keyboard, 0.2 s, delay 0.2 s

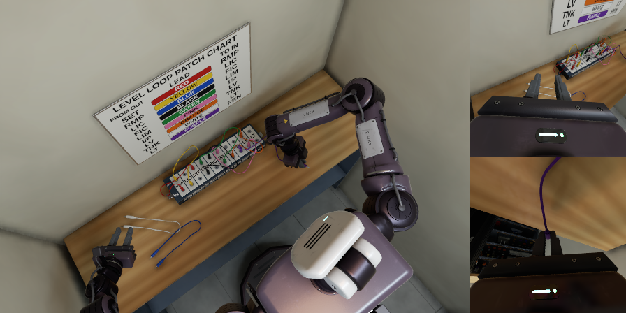R 194 1243 469, 40 90 -14, 35 -1 94, 10. L -412 1078 185, 0 53 85, 100 -1 1, 29. Base. Camera 1319, -5 93 38, 100 5 0

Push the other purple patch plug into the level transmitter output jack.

R> a14 r19 w6 i3 j9 x9
